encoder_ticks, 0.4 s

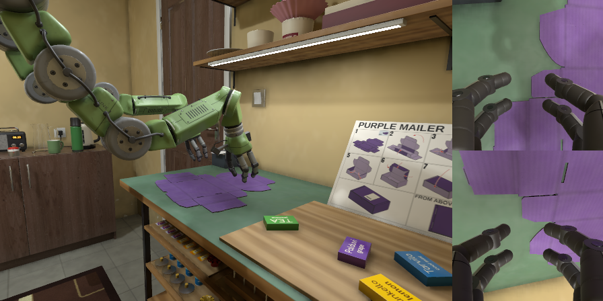R joints 3 24 4 86 43 -114 -46, 646 -206 925, 36 8 -93, 13 98 13, 39, tips 18 -28 147, 18 28 147, -18 28 147, -18 -28 147. L joints -1 22 49 21 37 -88 106, 702 145 923, 31 -19 -93, -18 -97 14, 40, tips 18 28 147, 18 -28 146, -18 -28 146, -18 28 146. Torso joints 763. Base. Camera 67 -814 1136, 63 76 -16, 77 -63 1
2087,2325,2091,3023,2539,755,1526,39,18,-28,147,18,28,147,-18,28,147,-18,-28,147,2042,2303,2606,2290,2469,1041,3257,40,18,28,147,18,-28,146,-18,-28,146,-18,28,146,763,0,0,2048

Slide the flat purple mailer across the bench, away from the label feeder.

2100,2335,2051,2966,2483,874,1451,39,18,-28,147,18,28,147,-18,28,147,-18,-28,147,2029,2364,2485,2266,2430,1149,3212,40,18,28,147,18,-29,147,-18,-29,147,-18,29,147,763,0,0,2048
